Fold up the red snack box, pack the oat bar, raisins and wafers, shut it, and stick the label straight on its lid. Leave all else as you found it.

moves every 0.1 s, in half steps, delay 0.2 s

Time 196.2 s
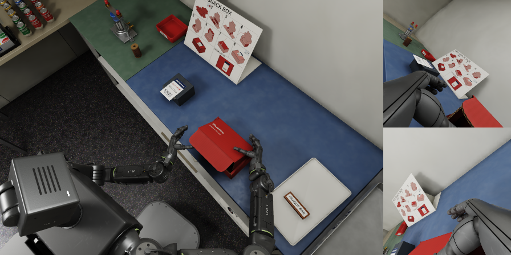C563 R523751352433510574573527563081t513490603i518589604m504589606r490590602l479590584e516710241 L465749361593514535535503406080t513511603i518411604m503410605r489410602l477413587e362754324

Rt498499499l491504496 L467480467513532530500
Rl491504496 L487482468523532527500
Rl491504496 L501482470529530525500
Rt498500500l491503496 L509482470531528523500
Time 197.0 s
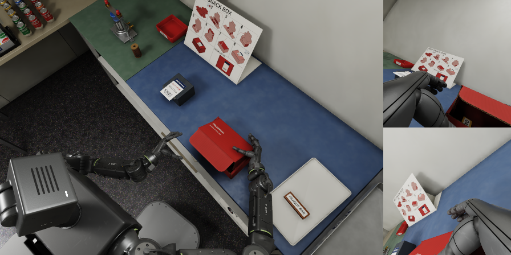C563 R522750352433510574573526563081t513491603i518589604m504589606r490590602l478589584e516710241 L457744349591540510498529404080t513511603i518411604m503410605r489410602l476413586e345748336

R508520496500500506500t498501500 L511490470535528523500e501478546
Rl491503498 L509492472533528523500
Rt498501500l491503499 L507492472533528523500
Rt498501500 L507494472533528523500
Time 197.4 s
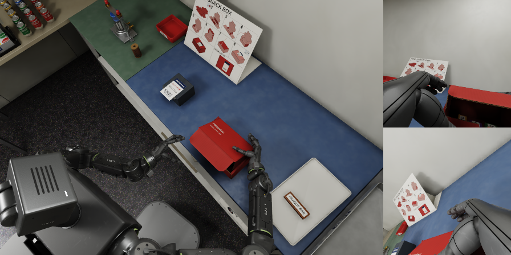C563 R522750353433510574573527563081t513492603i518589604m504589606r490590602l478590583e516710241 L458742343587550505479546414080t513511603i518411604m503410605r489410602l476413586e345745343

Rt498501500 L505496472533528523500
Rl490502499 L503494474533528521500
Rt499501500l490501499 L501496476533530521500
L501496478533530521500e507466548
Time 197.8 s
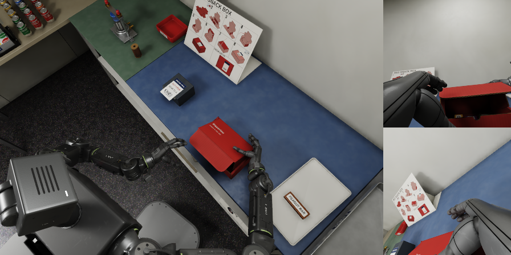C563 R522750352433511574573526563081t512493603i518589604m504589606r490590602l478590584e516710241 L458741339580560502459557429080t513511603i518411604m503410605r489410602l476413586e345742349

Rl490501499 L499496478533528523500e511464548
Rl490501499 L499496480533528523500e513462548
Rt500499500 L497496480533528523500
Rt500498500 L494498484533528523500
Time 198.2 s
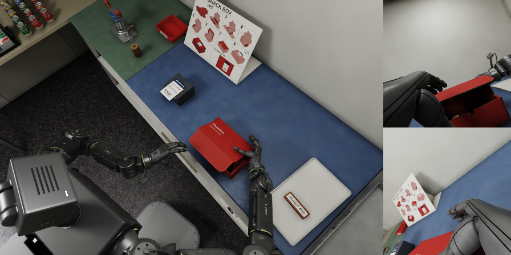C563 R522750352433511573573526563081t512493603i518589604m504589606r490590602l478589585e516710241 L457741335572569502442563448080t513511603i518411604m503410605r489410602l476413586e346737357

Rt500498499l490502499 L496498484533528523500
Rt500499499 L507496482533528521500
Rt500499500l490500500 L525498479531526521500
Rt500499501l490499501 L561500470522520515500e587492521
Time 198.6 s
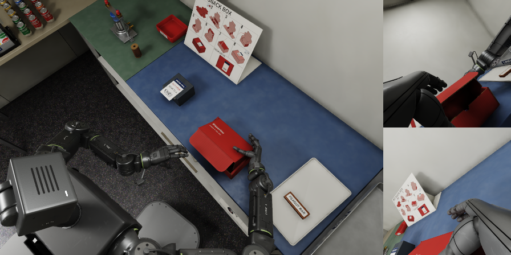C563 R522750352433511574573526563081t513492603i518589604m504589606r490590602l478588585e516710241 L456740332564577506427562471080t513511603i518411604m503410605r489410602l476413586e348731364

Rt500499501l490498501 L595502465e618510499
Rt500498500l490498501 L619504459504504504500e635520480
Rt499498499l490498501 L623504458e631518468
Rt499498499l490498501 L603504463
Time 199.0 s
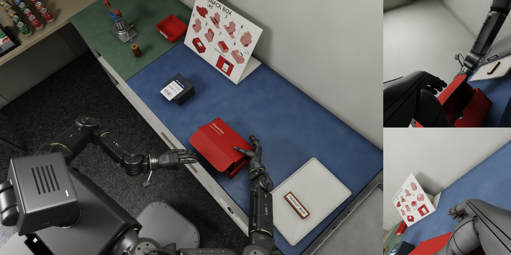C563 R523750352433511574573526563081t513491604i518589604m504589606r490590602l479585587e516710241 L466740327558581509420559486080t513511603i518411604m503410605r489410602l476413586e361729367

Rt499498499l490498501 L575502472
Rl490498501 L544500483
hold
Rl490499500 L508500498
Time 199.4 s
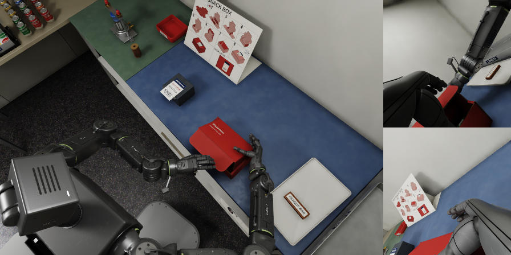C563 R523750352433511574573526563081t513489603i518589604m504589606r490590602l479581588e516710241 L482741321558581509420558487080t513511603i518411604m503410605r489410602l476413586e379731363

Rt498499499
Rl490500500
Rt498500500l490503499
Rt498502501l491502499
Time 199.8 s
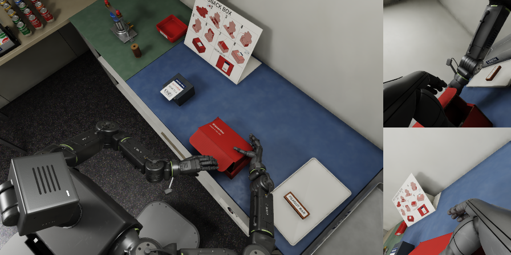C563 R523750352433511573573526563081t514489603i518589604m504589606r490590602l480578589e516710241 L484741321558581509420559486080t513511603i518411604m503410605r489410602l476413586e382732361

Rt498503501l492500500
Rl491502500 L502502502
R498516498t498502500l492501501
Rl493500501
Rl493498501
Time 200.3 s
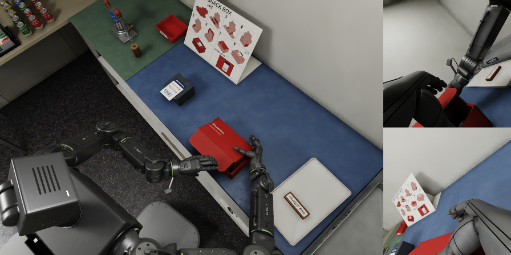C563 R523750352433511573573526563081t513492604i518589604m504589606r490590602l480579589e516710241 L484741321558581509420559486080t513511603i518411604m503410605r489410602l476413586e382732361

Rl493499500
Rt498501500l492500500
Rl492502500
hold
Rl493504499 L500502500
L500508500
R498514496502500506500t499500500l493503499 L500516500
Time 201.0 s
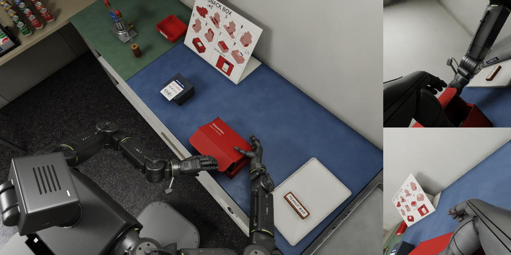C563 R523751352433511573573526563081t513493604i518589604m504589606r490590602l482579589e516710241 L484741321558581509420559486080t513511603i518411604m503410605r489410602l476413586e382732361

R502514494502498504500 L500530500
R504514492 L502544500
R506514492502498502500l492503499 L506554502
L512558506e492514486
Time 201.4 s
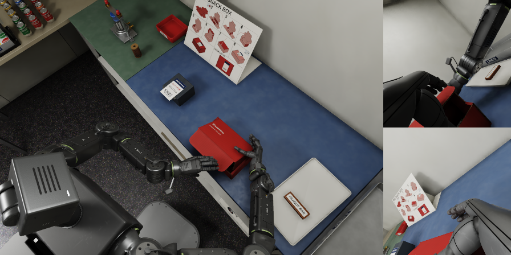C563 R523751352433510573573526563081t513494604i518589604m504589606r490590602l483580588e516710241 L484743321558581509420559486080t513511603i518411604m503410605r489410602l476413586e381733360

L518558513e498510490
Rl491504499 L525556519
L531548527
Rl491503499 L535538529
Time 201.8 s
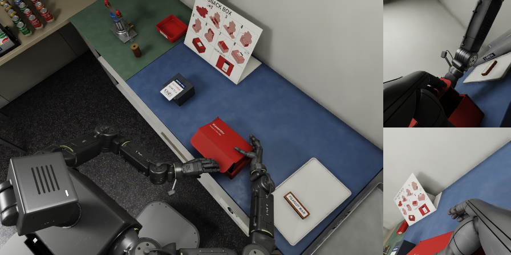C563 R523751352432510573572525564081t513494604i518589604m504589606r490590602l482580588e515710241 L485752322558581509420559486080t513511603i518411604m504410605r489410602l476413586e379735358

Rt499498500 L533526527500498502500
Rt500496500 L525518521
Rl491502500 L518510515
Rt500497499l490502500
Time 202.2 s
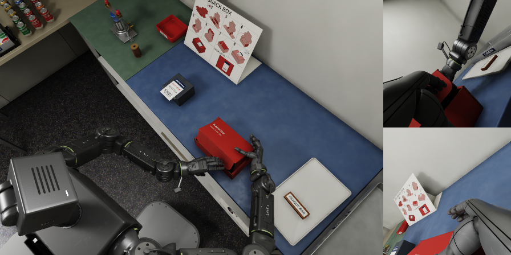C563 R523751352432510572572525564081t512493604i518589604m504589606r490590602l482580588e516710241 L490759326559581509421559486080t513511603i518411604m503410605r490410602l476413586e380736357

Rt500497499l490501500
Rt499498499 Lr498499500
hold
Rl491501500
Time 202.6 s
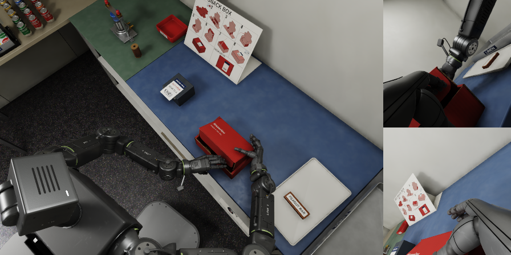C563 R523751352432510572572525564081t513490603i518589604m504589606r490590602l481580588e516710241 L491760328558581510421559486080t513511603i518411604m503410605r490411602l476413586e381736357

Rt500499500
R502516494504502502500 L502506500500502502500r498498500
R502518494508504498500t499499500l490500501 L500512500500504502500
R500520490514506490500 L498518500
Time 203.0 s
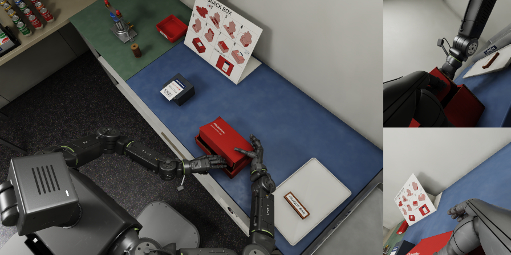C563 R524751352432510572572524565081t514489603i518589604m504589606r490590602l481579588e516710241 L491760328558581510421559486080t513511603i518411604m503410605r490411602l476413586e381736357

R498522488521506483500t497499500l491500500 L496524498498504500500
R496526486525504475500t496500500 L494524496498504500500
R494528486529502471500t495500500l491501500 L492518492
R492532486529502467500t493500500l492502500 L490510492
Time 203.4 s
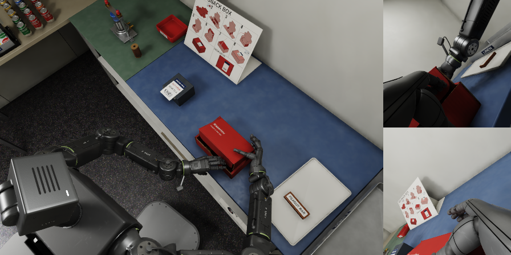C563 R523751351434510575575512565081t516489603i518589604m504589606r490590602l480577589e513715240 L491763327559581509420559488080t513511603i518411604m503410605r489410603l476413586e380737356

R492534488527502465500t491499499 L486500490r499496498e492498504
R492534490523502467500t490499499l493501500 L471488481
R494532492521502471500t489499499l494500500 L451476477r500497498
R494532492519502473500 L426474494r501500500
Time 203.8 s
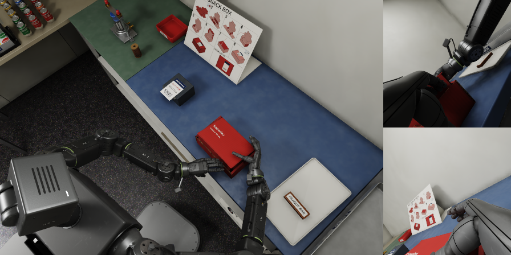C563 R522754349437512576575486564081t516489603i518589604m504589606r490590602l480579589e508724239 L488764326558581508420559488080t513511603i518411604m503410605r488410602l476413586e378738356

R496532494519502475500t491500499l495500500 L413476518r501501501
R498528496515502480500 L421482530e423480534
R498524498510502488500l494499501 L441488530e441478528
R500522498506502494500t490500499 L467494519r500501500
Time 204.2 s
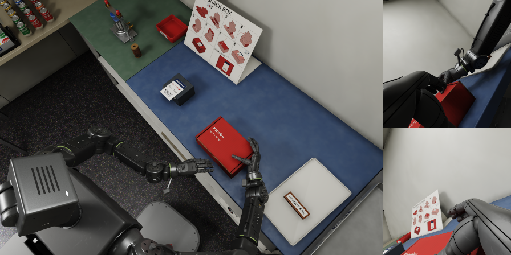C563 R521756349440515578571465561081t514489603i518589604m504589606r490590602l481579588e503729240 L476760325559581508420559488080t513511603i518411604m503410605r489409602l476413586e370737358

Rl494498501
R500518500t485498498l494498501 L496500504
Rt483497498
Rl494498502
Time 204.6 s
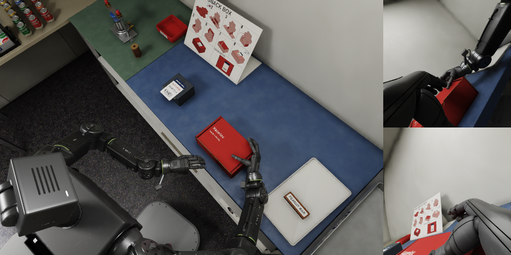C563 R521757348441516579569459560081t519491604i518589604m504589606r490590602l481579589e502731241 L471759328559581508420559488080t513511603i518411604m503410605r489410602l476413586e362734362

Rt482496497
Rt481496497
Rt479496496l494497501
Rt480496496 L504502502
Rt479496496
Rt478496495
Rt476496494l495499501 L504502502
Rt475496494
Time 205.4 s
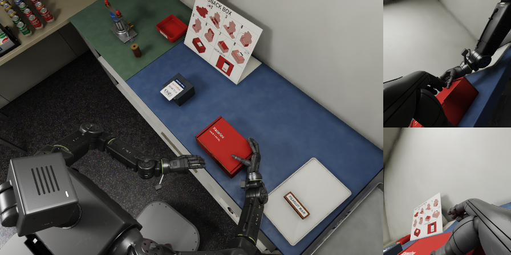C563 R521757348441515579569460560081t518491604i518589604m504589606r490590602l481578589e502731241 L470759328558581508420559488080t513511603i518411604m503410605r489410602l476413586e362734362

hold
Rt476495494
R500518500t475495494 L502494502t500489502i500505501m500506500r500506500l500505503
R500516500t475495493l496498501 L502480502t500483502i500511501m500511500r500512500l500509504
R498510500t472496493 L498460512502498500500t500485501i500511500m500512500r500512500l500510504
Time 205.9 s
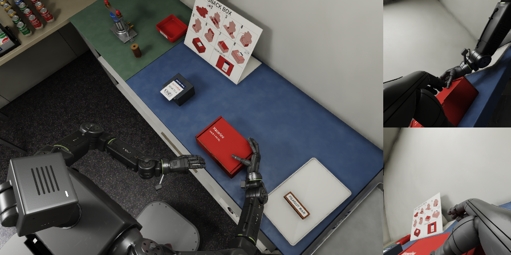C563 R521757348441515579570460560081t518490604i518589604m504589606r490590602l480578589e502731241 L471759328558581508420559488080t513510603i518411604m503410605r489410602l476413586e362734362

R498502500t472496492 L487442530502494498500t500489500i500508499m500512500r500512500l500509503
R500494500 L472442555504490492500t500497499i500508499m500511500r500505500l500508502
R500486500t474496492 L458456585504484488500t500497500i500505500m500505500r500505500e433468524
R502478498500500496500 L445474602506480486500t500499500i500501500m500501500r500504500e414470516
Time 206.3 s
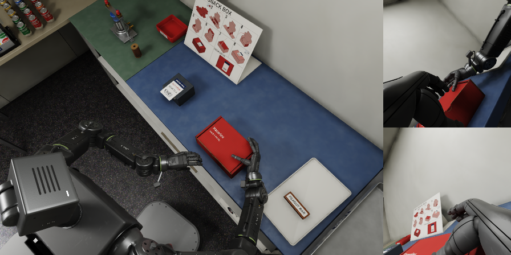C563 R521756349441515579570461560081t514490603i518589604m504589606r490590602l478577590e502730240 L469752331559580510421560487054t513493605i517425605m503426605r489426602l477425591e362732364

R506472496498502494500t480497494l501507498 L439484614508478484500t500492500i500502500m500501500r500504500e404470507
R510472496494504492500t485496495l500510496 L437490616509478482500t500499500m500502500r500502500e404470499
R514474496490506492500t491497496 L435492616509478482500t500493500i500505500m500503500
R516480496488506492500t495499498l499505498 L435492616509478482500t500502500i500501500m500501500
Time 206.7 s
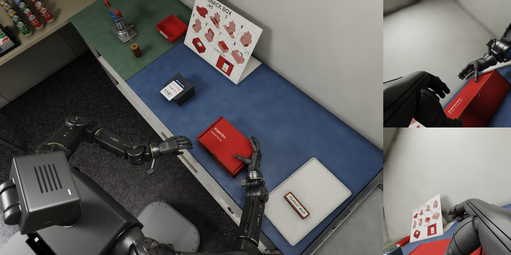C563 R521752349442516580571462560081t498488600i518589604m504589606r490590602l477581589e503729238 L461747348563575519427566481046t513488605i517430605m503430605r489430602l477429592e349727367

R518484497488506492500t508501503 L435490618508478484500
R520488497488508492500t517503506 L435490618508476484500e434472488
R520490499486508492500t518503505 L435490618508476484500t500502500e444474488
R520490499486508492500 L435492618509476482500e452476491
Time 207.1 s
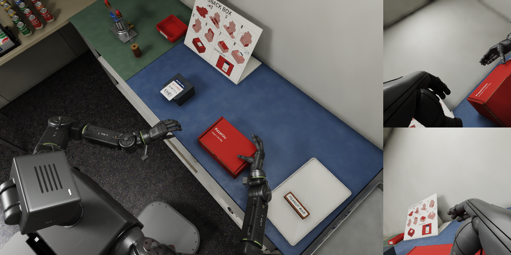C563 R525749348445524580571462560081t497486599i518589604m504589606r490590602l476588586e506726235 L451745368567568530437574476044t513489605i517431605m503431605r489431602l477429592e335722366

R520490499486508492500t506501501 L437492618509478482500
R520490499486508492500 L437490618509478482500
R520490499486508492500 L437490616508476484500
R520492499486508492500 L437490614508476484500
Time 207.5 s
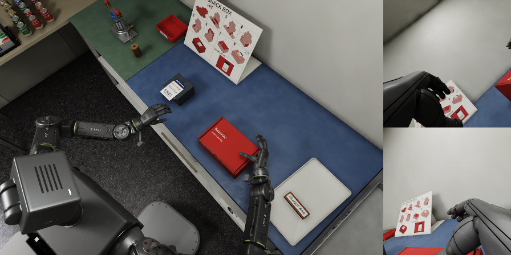C563 R528748348450532580572464559081t512489603i518589604m504589606r490590602l476588586e508722234 L440744389569559541448580472046t513490605i517431605m503431605r489431602l477429592e326718364

R520492499486506492500 L439492610508478484500e490488500
R516494498488506494500 L447492597506480486500e496490502
R512494498492504496500 L460494573504484490500e500494504
R508496498494504498500 L475496545504490492500
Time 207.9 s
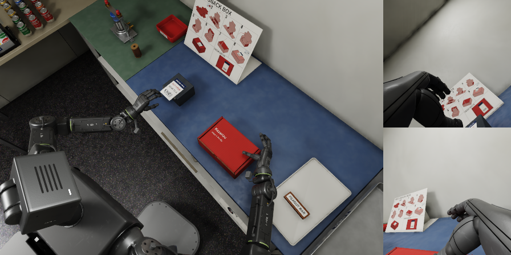C563 R532747349455541579573465559081t513489603i518589604m504589606r490590602l476588586e511719233 L430742408568551553459586470046t513490605i517431605m503431605r489431602l477429592e322715363

L485496524
L494498508
hold
hold
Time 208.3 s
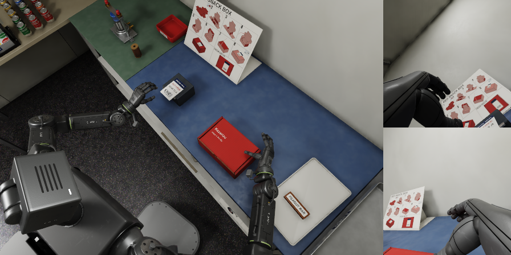C563 R534747349457544579574466559081t513489603i518589604m504589606r490590602l476588586e512716233 L426741416567547557464588469046t513490605i517431605m503431605r489431602l477429592e321714363

R498500498
hold
hold
L498498496
R498500496 L496496496
L496496496
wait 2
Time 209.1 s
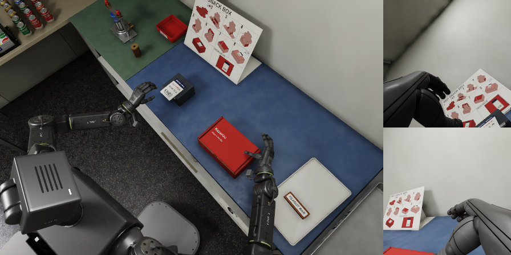C563 R534747348457544579574466559081t513489603i518589604m504589606r490590602l476588586e512716233 L426741416567547557464588469046t513490605i517431605m503431605r489431602l477429592e321714363

hold
L500510498t500496500i500504500m500504500r500504500l500502500
L500526500t500495500i500505500m500505500r500505500l500503500
L502556502i500505500m500505500r500505500l500503500
L506580506t500496500i500505500m500505500r500505500l500503500
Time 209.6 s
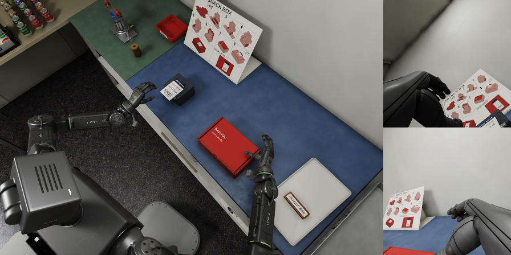C563 R534747348457544579574466559081t513489603i518589604m504589606r490590602l476588586e512716233 L426741416567547557464588469044t513489605i517432605m503432605r489432602l477430592e321714363

L512596510t500496500i500505500m500505500r500505500l500503500
L520596517t500496500i500505500m500505500r500505500l500503500
L531572527t500496500i500505500m500505500r500505500l500503500
L543542535t500495500i500505500m500505500r500505500l500503500
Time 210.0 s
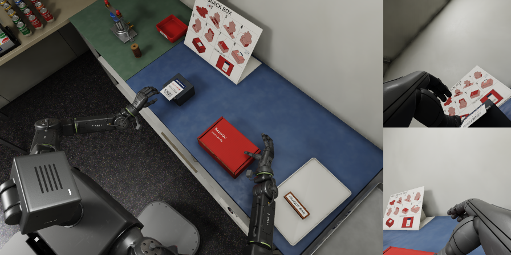C563 R534747348457544579574466559081t513489603i518589604m504589606r490590602l476588586e512716233 L427753417567547557465588469032t513484605i517439605m503439605r489438602l477434592e326721362

L539518533t500495500i500505500m500505500r500505500l500504500
L529504525t500495500i500505500m500505500r500505500
L516500512t500495500i500505500m500505500r500505500l500504500
L506498504t500495500i500505500m500505500r500505500l500505500
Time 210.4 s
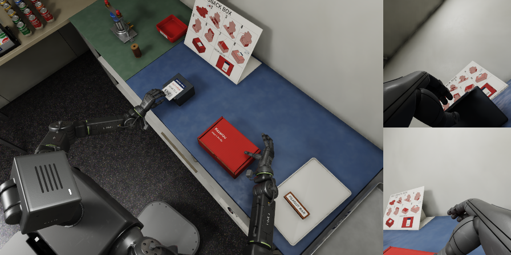C563 R534747348458544579574466559081t513489603i518589604m504589606r490590602l476588586e512716233 L433762422567547557465588469020t513478605i517445605m504445605r489445602l477438592e336727363

Lt500495500i500505500m500505500r500505500l500505500
Lt500495500i500505500m500505500r500505500l500506500
Lt500495500i500501500m500500499r500505500l500506500
Lt500495499i500500499r500505500l500506500
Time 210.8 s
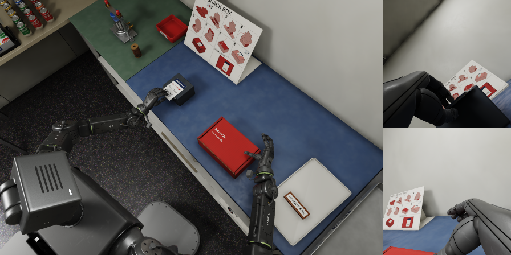C563 R534747348457544579574466559081t513489603i518589604m504589606r490590602l476588586e512716233 L435762424567547557465588469009t513472605i517451606m503451606r489451602l477444592e338728363

Lt500494499r500501500l500506499
Lt500499499i500503499m500501500r500502499l500507499
Lt500494498i500506499m500502500r501504498
Lr501504499
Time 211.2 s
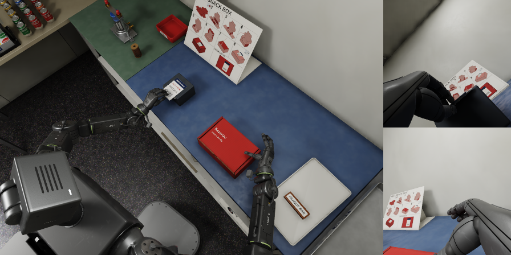C563 R534747348457544579574466559081t513489603i518589604m504589606r490590602l476588586e512716233 L435762424567547557465588469002t513466604i517451605m503451605r489454603l477451592e338728363

Lt500494498m500502499
Lt501493498i499506498m500503499
Lt501492497i499507498r500504498
Lt501491497m500503499r500505498
L496496498t501489496i500508497m500504499
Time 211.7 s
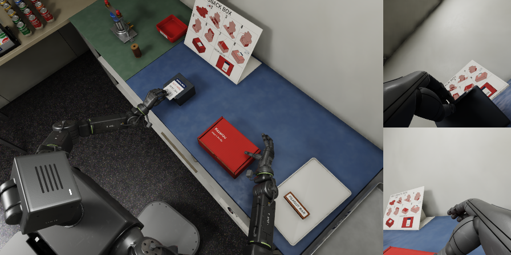C563 R534747348457544579574466559081t513489603i518589604m504589606r490590602l476588586e512716233 L435762424567547557464588470000t513465604i518453606m503452605r489454603l477456591e338728363

R498498500 L496490498t501488495i500509496m500504498
L496476498t501487495i500510496m500505498r501505498l500501500
L496460498t501486494i499510496
L496444498t501485493i499510496
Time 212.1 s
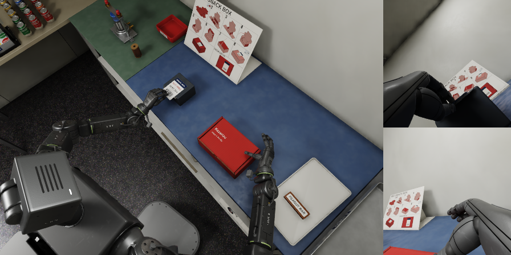C563 R534747348457544579574466559081t513489603i518589604m504589606r490590602l476588586e512716233 L435762424567547557464588470000t513464604i518454605m503453605r489455603l477456591e338727363

L496432496
L496420496500500500500
L496410494t502488495i499511496m501504498e472464511
L509410480e478468511
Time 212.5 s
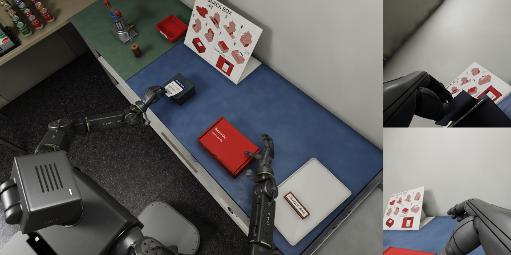C563 R534747348457544579573466559081t513489603i518589604m504589606r490590602l476588586e512716233 L435754424567547558464588469000t513462603i518454605m503454605r489458602l477457591e334725364

L529420459e494482510
L554444434e516506504
L574468414e540528499
L587488402e558542496
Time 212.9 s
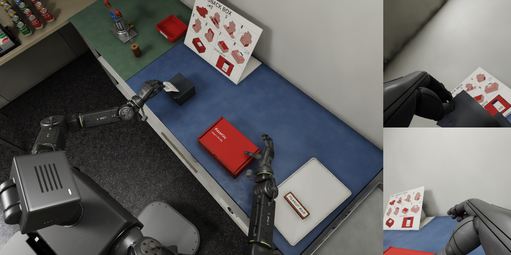C563 R534747348457544579573466559081t513489603i518589604m504589606r490590602l476588586e512716233 L436740422567547558464588469000t513462603i518455606m504453605r490459601l477457591e330720365

L593496399e570550492
L595500397e578552488
L595500395e585552482
L595500397e591550477
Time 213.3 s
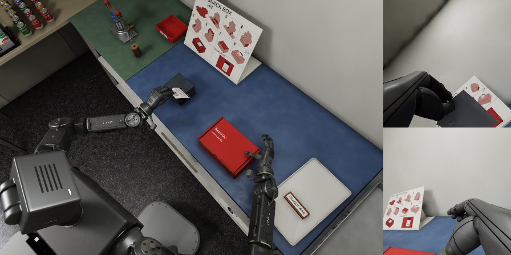C563 R534747348457544579574466559081t513489603i518589604m504589606r490590602l476588586e512716233 L450737407567547558464588469000t513462603i518455606m504453605r490459601l477457591e338725365

L595500397e595548471
L595500397e599544467
L593502397e601540461
L593502397e603536455
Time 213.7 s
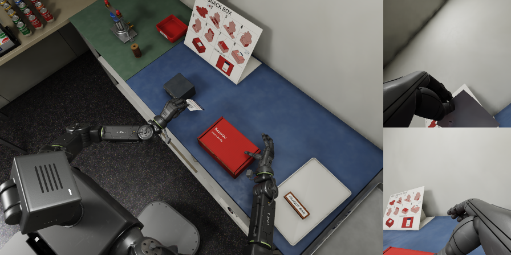C563 R534747348457544579574466559081t513489603i518589604m504589606r490590602l476588586e512716233 L466737391567547558464588469000t513462603i518455606m504453605r490459601l477457591e352734361

L593500395e605530451
L593500397500500500500e608524445
L593500397e608516441
L591500399e604510437
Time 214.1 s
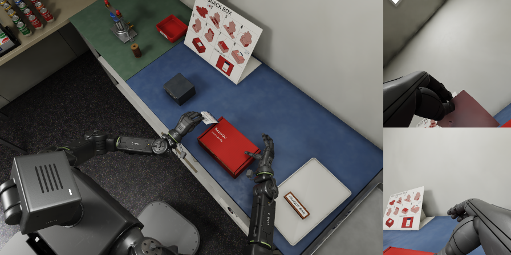C563 R534747348457544579574466559081t513489603i518589604m504589606r490590602l476588586e512716233 L482737374567547558464588469000t513462603i518455606m504453605r490459601l477457591e369740354

L587500402e600502437
L574500414
L556498434
L535498457
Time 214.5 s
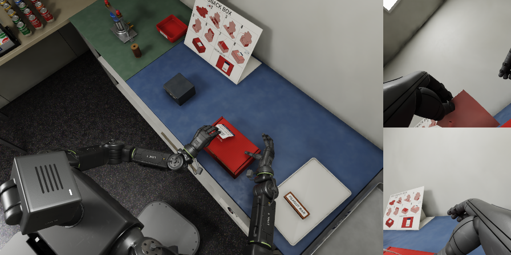C563 R534747348457544579574466559081t513489603i518589604m504589606r490590602l476588586e512716233 L498738357566547558465588469000t513462603i518455606m504453605r490459601l477457591e386743344

hold
hold
hold
hold
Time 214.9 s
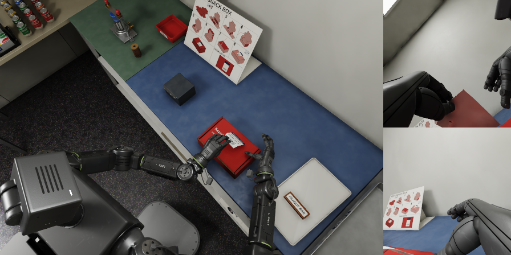C563 R534747348457544579574466559081t513489603i518589604m504589606r490590602l476588586e512716233 L506738348566547558464588469000t513462603i518455606m504453605r490459601l477457591e395742338

hold
Lt502489495i498511494m500505497
hold
L496498502
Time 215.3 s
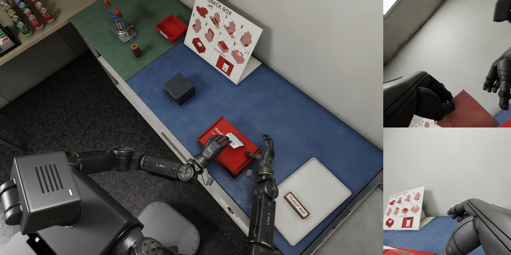C563 R534747348457544579574466559081t513489603i518589604m504589606r490590602l476588586e512716233 L506738348567547558464588469000t513462603i518455606m504453605r490459601l477457591e395742338

hold
hold
hold
R498498500500498498500 L496502500
R500498500 L498506500
